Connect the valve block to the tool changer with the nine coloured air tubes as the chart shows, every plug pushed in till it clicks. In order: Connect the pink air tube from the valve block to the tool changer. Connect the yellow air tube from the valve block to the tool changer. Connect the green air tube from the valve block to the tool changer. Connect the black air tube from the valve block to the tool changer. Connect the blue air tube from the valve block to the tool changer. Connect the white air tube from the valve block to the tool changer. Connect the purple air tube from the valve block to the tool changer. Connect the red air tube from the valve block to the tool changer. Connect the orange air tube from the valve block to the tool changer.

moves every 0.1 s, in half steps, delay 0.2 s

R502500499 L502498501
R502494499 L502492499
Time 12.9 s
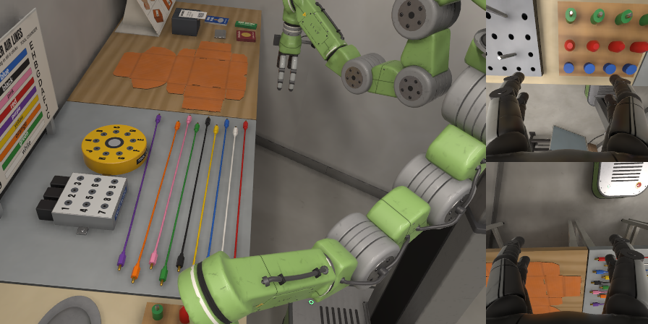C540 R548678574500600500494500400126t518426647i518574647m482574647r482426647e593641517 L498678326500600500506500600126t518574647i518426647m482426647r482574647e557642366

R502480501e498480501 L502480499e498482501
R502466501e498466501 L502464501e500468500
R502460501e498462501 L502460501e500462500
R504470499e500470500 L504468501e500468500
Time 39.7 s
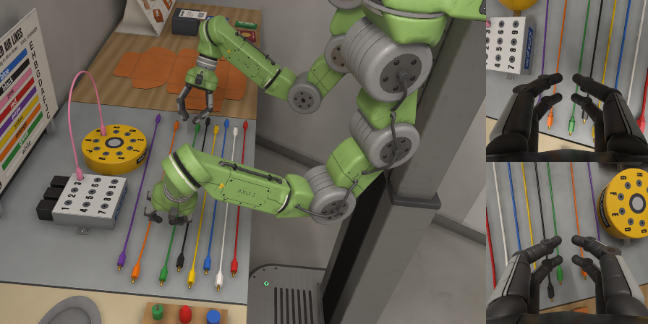C540 R479689520480592467402483512014t518485646i518515646m482515647r482485646e559660517 L473689422481592535598519502014t518515647i518485646m482485646r482515646e555658414

R560524494533494482500 L560524468465508484500e526504506
R554532495531496482500 L554530470467506484500e524504504
R534536496525496484500e516502497 L535536482471504484500e514508503
R514536497519496487500e504498500 L518540495477504487500
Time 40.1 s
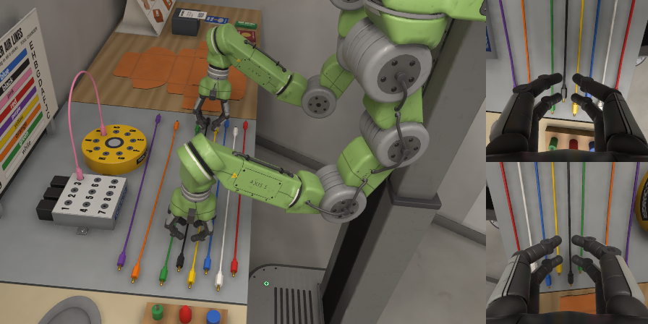C540 R492695519493599490400493505014t518485646i518515646m482515647r482485646e567660515 L485694414493599512600508494014t518515647i518485646m482485646r482515646e561658416

R504526498513498491500e498496500 L504528500486504493500
R502514498e498502500 L502514500494502496500e498500500
R502504500502500500500 L502504500498500498500e498498500
Le498500500
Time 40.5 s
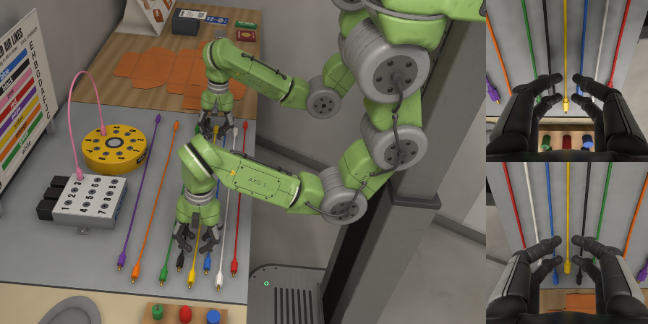C540 R494700519500600500400500503014t518485646i518515646m482515647r482485646e568660514 L487700413500600500600500491014t518515647i518485646m482485646r482515646e562659416

hold
hold
R501518510500502498500 L495520492500496500500
R501538518500504498500 L493538484500494500500
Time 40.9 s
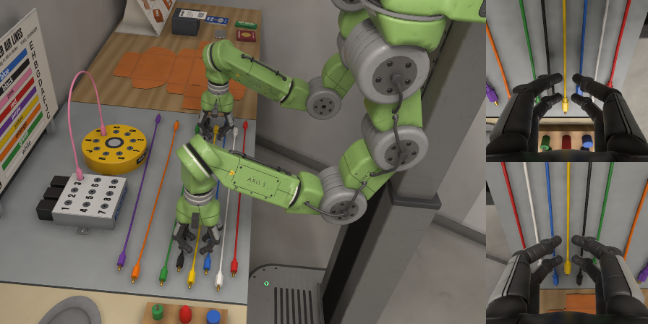C540 R494700519499600500400499503014t518485646i518515646m482515647r482485646e568661514 L488700413500600500600500491014t518515647i518485646m482485646r482515646e561659416

R501540514 L497540488
R500532506t500502500i500498500m500497500r500502500 L500532496t500497500i500502500m500502500r500498500
R502518500t500504500i500496500m500495500r500504500 L502520500t500495500i500504500m500505500r500496500
R504508498t500504500i500496500 L504510500t500495500i500504500r500496500
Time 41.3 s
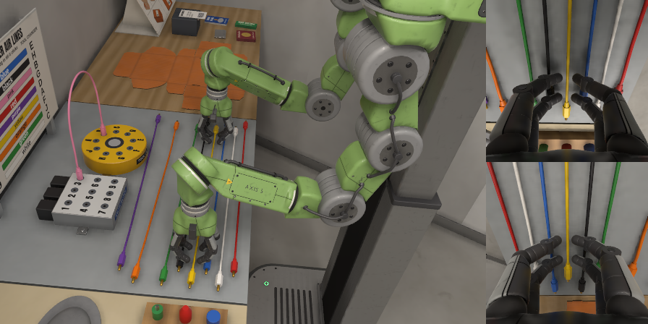C540 R494708522501600500400501505013t518485646i518515646m482515647r482485646e568662514 L486708411501600500600499494013t518515647i518485646m482486646r482514646e561661416

Rt500504500i500496500m500495500r500504500 Lt500495500i500504500m500504500r500496500
Rt500504500i500496500m500495500r500504500 Lt500495500i500505500m500505500r500496500
Rt500504500i500496500r500504500 Lt500495500r500496501
R500508500t500504500i500496500m500495500r500504500 Lt500494500i500505500m500505500r500496500
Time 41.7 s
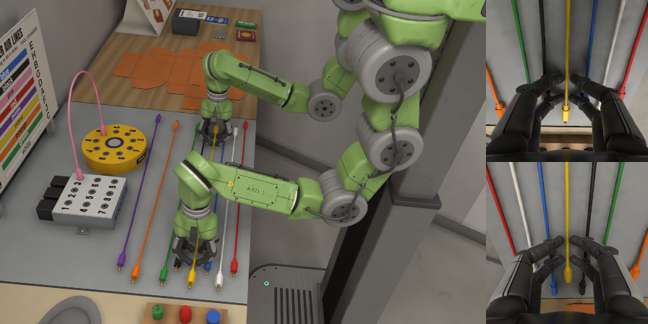C540 R494708522500600500400500505004t518490646i518510646m482510646r482490646e569662514 L487708411500600500600500494004t518510647i518490646m482490647r482510646e562661416

Rt500504500i500496500m500495500r500505500 Lt500495500i500505500m500505500r500495500
Rt500505500i500495500m500495500 Lt500494500i500506500m500506500r500494500
Rt500505500i500495500m500494500r500506500 Lt500493499i500507499m500507499r500493499
R502508500t500506499i500494499m500493499r500507499 Lt500496498i500504498m500505498r500496498
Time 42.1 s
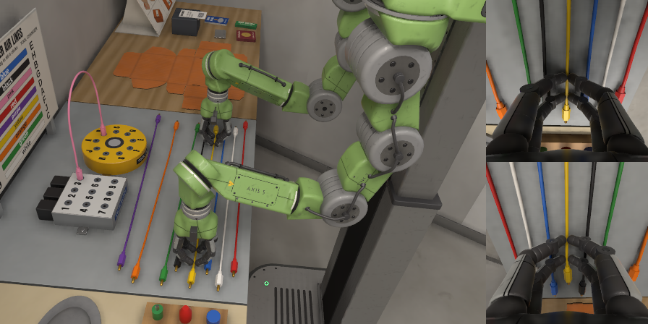C540 R494708522500600500400500505000t518493647i518508647m482508647r482490647e568662514 L487708411500600500600500494000t518507648i518493648m482491648r482509648e562661416

R502502500t500507499i500492499m500497499r500505499 L500502500t500488494i500516492m500516492r500484492
R500492500t500507497i500490496m500490496r500510496 L500492500t500481490i500526486m500526486r500474486
R500476500t500515493i500479490m500479490r500521490 L500474500t500477487i500532481m500532481r500468481
R502462500t500522488i500470482m500469482r500530483 L502462500
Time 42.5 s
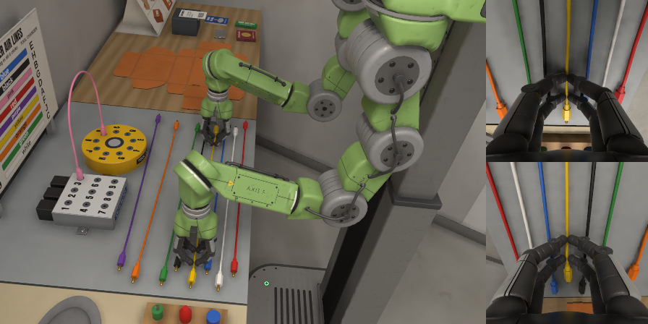C540 R494708522500600500400500505000t518494649i518508649m482508648r482491648e568662514 L487708411500600500600500494000t518505647i518494648m482492648r482508648e562661416

R504470500t500524487i500468480m500467480r500532481 L504472500
L504488500
hold
hold
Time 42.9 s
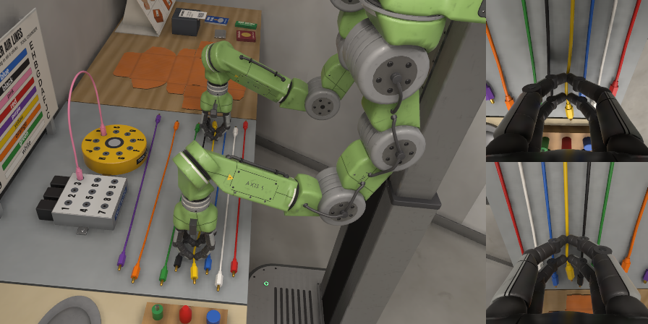C540 R494702522500600500400500505000t518496648i518506648m482507648r482492648e567661514 L487702411500600500600500494000t518505647i518494647m482493648r482508647e561660416

hold
hold
hold
hold
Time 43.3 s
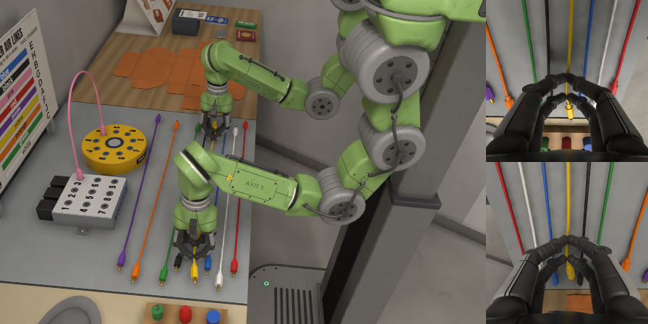C540 R494703522500600500400500505000t518496648i518507648m482507648r482492648e567661515 L486703411500600500600500494000t518504647i518494648m482493648r482508647e561660416

R500486500494510506500 L500484500506496504500
R496472502491518511500 L494466498515492509500
R494460502487524515500 L490454499521490511500
R492456501485528517500 L488450501523488511500r500469482
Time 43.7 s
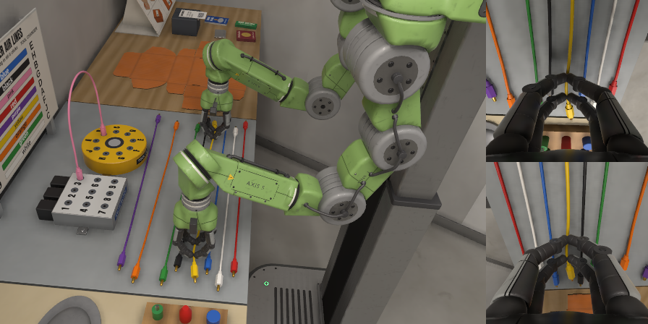C540 R493700522496600497401497512000t518496648i518507648m482507648r482492648e568661514 L486699411497600505600503497000t518504647i518494648m482493648r482508647e561659416

R486456499485530519500 L482454507525486512500
R480460495485530519500 L475458514525486512500
R473468492485528519500 L467466520525486512500
R465472490487528521500 L463472524525486512500
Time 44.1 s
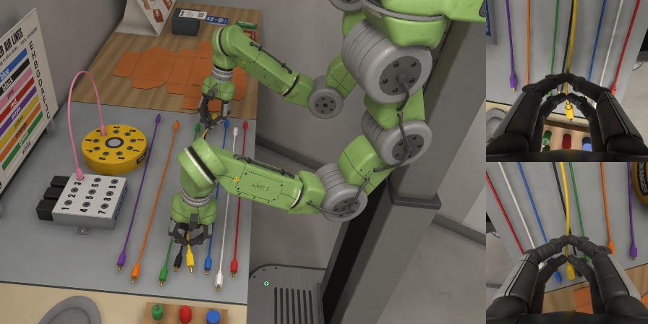C540 R489691521482598488407486533000t518496648i518507648m482507648r482492648e570659514 L481689413487597522599511508000t518504647i518494648m482493648r482507647e559656415

R461476486487528521500 L462480527525488512500
R461482482485528521500 L462484529523488513500
R461484482485528523500 L462486531523486513500
R461488482485528523500 L462486533525486514500
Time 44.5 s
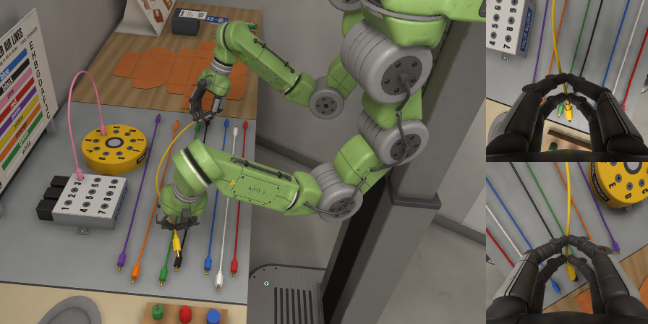C540 R481686518465592484418478553000t518496648i518507648m482507648r482492648e571660514 L472685419476590537596517520000t518504647i518494648m482492648r482507647e557657414

R459488481485528523500 L462486531525486514500
R457490479488526525500 L462486531525486514500
R455488479488526525500 L462488533525488514500
R455488479486526525500 L462488533525488512500
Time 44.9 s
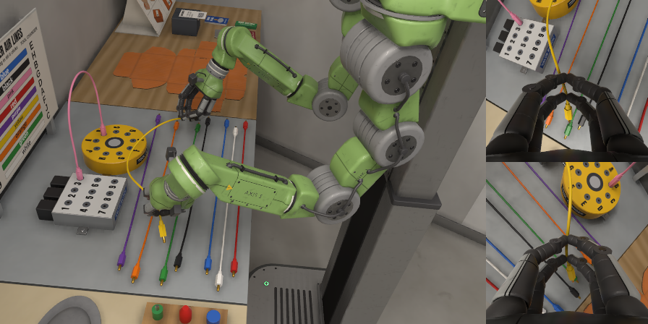C540 R471683514447583484435473571000t518496648i518507648m482507648r482492648e574661514 L463682426464580549592521533000t518504647i518494648m482492648r482507647e556658414

R453488479486526527500 L462488533525486512500
R453490479486524527500 L462486533525486514500
R452490477486524527500 L464488530525486514500
R450490475484522529500 L462488531525486514500
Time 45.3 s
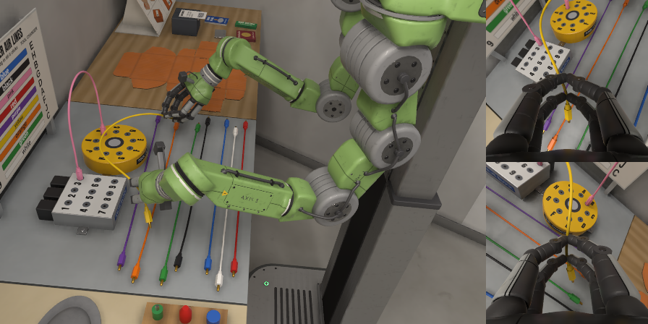C540 R459680510431571487455471584000t518496648i518507648m482507648r482493648e575662514 L454679433453566558586522545000t518504647i518494648m482492648r482506647e556659414

R448488475484522529500 L462490533525486514500
R446488475484522529500 L462490535525486514500
R446490475484520529500 L462490533525486514500
R444490476484518529500 L462492533525486514500
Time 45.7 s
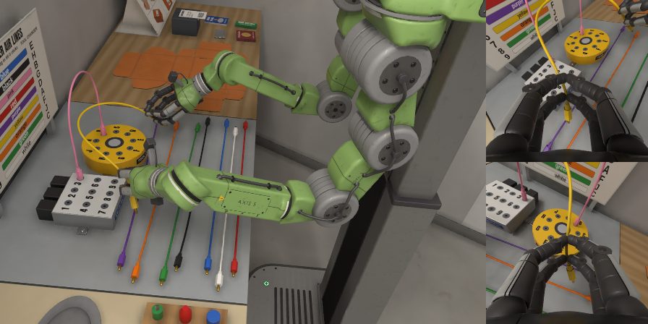C540 R448678505416555493476475594000t518496648i518507648m482505647r482494648e574663515 L445676440441550563579521558000t518504647i518494648m482492648r482506647e556661415

R442492476482518529500 L462494534525486512500
R440492478480518529500 L460494535525486512500
R439494482480516529500 L460498535525486514500
R437498486480516527500 L460500535523486515500
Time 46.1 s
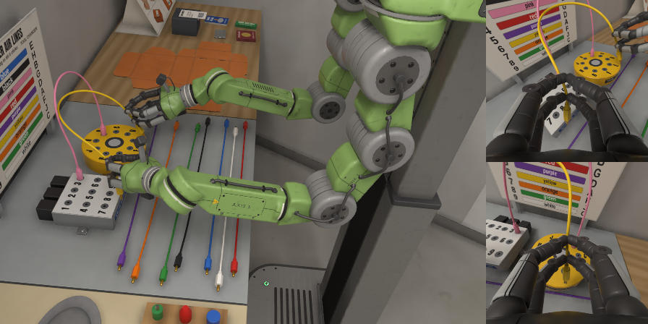C540 R434675500406535499493484599000t518496648i518507648m482505647r482494648e568664514 L436674447431533564571516568000t518504647i518494648m482493648r482506647e556662415

R433504490480514525500 L458504539521488513500
R430508495481512523500 L455508543517490509500
R432510498489508515500 L455508541508494505500
R440510502 L462506534
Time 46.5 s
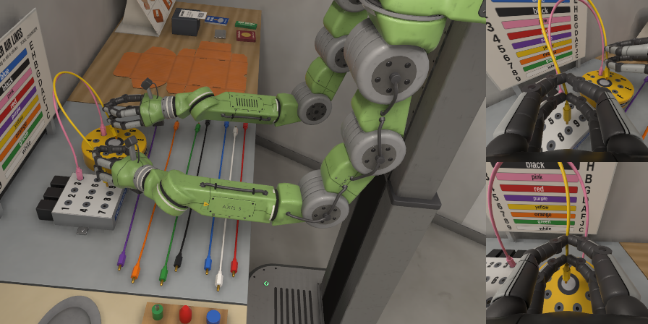C540 R419675498402518505505499600000t518496648i518507648m482505647r482494648e556664512 L426675455423517562564510576000t518504647i518494648m482493648r482506647e551663416

R460506503500500500500 L477504523
R482502501 L493502510500500500500
L500498504
hold
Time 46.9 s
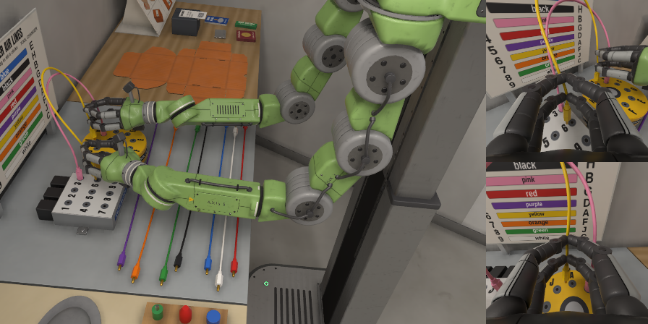C540 R410677499401516506506501600000t518496648i518507648m482505647r482494648e548663510 L420676460423516561563510577000t518504647i518494648m482493648r482506647e546662417

hold
R500500502
hold
hold
